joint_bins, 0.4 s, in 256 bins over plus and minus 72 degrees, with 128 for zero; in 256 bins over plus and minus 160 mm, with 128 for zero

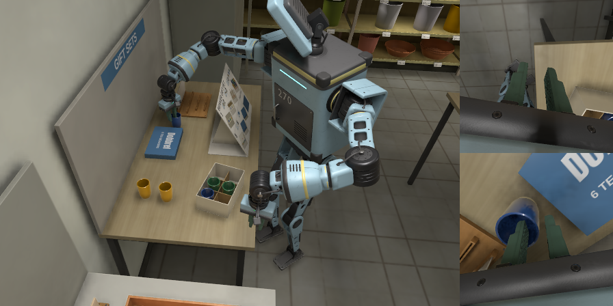R joints 95 63 -110 79 -88 69 -93, 455 -491 77, -5 -2 -100, 94 33 -5, 24. L joints 107 52 -113 90 95 -73 -105, 494 346 158, 0 0 -100, 63 -78 0, 24. Torso joints 510. Base. Camera 964 920 1162, -39 -63 -67, -86 51 2

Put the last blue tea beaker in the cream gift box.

128 128 128 128 128 128 128 0 128 128 128 128 128 128 128 55 128 128 128 128
